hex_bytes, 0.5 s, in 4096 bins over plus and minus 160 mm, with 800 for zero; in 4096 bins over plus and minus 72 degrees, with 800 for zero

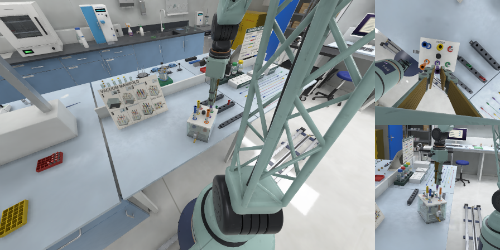R 142 440 593, 1 100 1, 40 -1 92, 18. Base. Head -33 48. Camera 727, 0 74 67, 100 0 0

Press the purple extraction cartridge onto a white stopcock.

801801852800800800FFF800800800800800
